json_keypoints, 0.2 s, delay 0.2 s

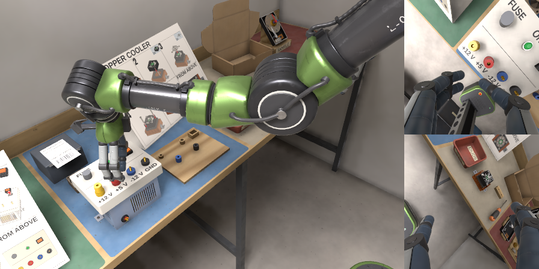R 487 -80 219, 57 14 -81, 80 -30 52, 126, tips 0 -75 146, 12 74 147, -12 74 147. L 535 611 182, -17 15 -97, 76 -61 -23, 24, tips 0 21 146, 12 -20 146, -12 -21 146. Base. Camera -29 727 703, 66 -41 -63, -57 -82 -7
{"right": {"points": [418.1, -97.1, 315.6, 428.2, -57.8, 181.2, 545.4, -101.7, 256.5], "thumb": [0.0, -74.9, 145.6], "index": [11.5, 73.7, 146.7], "middle": [-11.5, 73.7, 146.7]}, "left": {"points": [556.1, 593.3, 299.1, 552.0, 597.9, 177.3, 518.6, 625.0, 187.4], "thumb": [0.0, 20.9, 145.6], "index": [11.5, -20.2, 146.4], "middle": [-11.5, -20.6, 146.4]}, "base": [0.0, 0.0, 0.000]}

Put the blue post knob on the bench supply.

{"right": {"points": [423.3, -96.4, 314.0, 432.9, -57.1, 179.5, 550.4, -101.0, 254.4], "index": [11.5, 73.6, 146.8], "middle": [-11.5, 73.6, 146.8]}, "left": {"points": [561.1, 593.8, 296.6, 556.6, 598.4, 174.7, 523.1, 625.6, 185.0], "thumb": [0.0, 20.8, 145.7], "index": [11.5, -20.9, 146.4], "middle": [-11.5, -20.2, 146.2]}, "base": [0.3, 0.1, 0.000]}
